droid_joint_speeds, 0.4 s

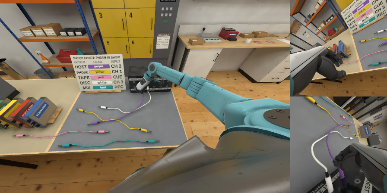R joints 59 35 -55 59 85 -66 -87, 580 -260 923, 30 -14 -94, -2 99 -15, 0, tips 17 48 123, 25 52 126, 4 54 126. L joints 21 55 10 123 55 -98 21, 426 399 1123, 0 0 -100, -100 0 0, 24, tips 15 -28 124, 24 -67 126, 7 -66 125. Torso joints 396. Base. Head -28 48. Camera 108 -36 1450, 59 -31 -75, -47 -88 0

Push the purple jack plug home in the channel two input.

[-0.05, 0.07, -0.01, 0.18, -0.03, 0.02, 0.11, 0.89, -0.009, -0.104, 0.034, 0.010, 0.061, 0.014, 0.000, 0.063, 0.017, -0.02, 0.00, 0.03, 0.01, 0.01, 0.00, 0.00, 0.75, 0.000, 0.000, 0.000, 0.000, 0.000, 0.000, 0.000, 0.000, 0.000, 0.000, 0.001, 0.000, 0.000, 0.00, 0.00]
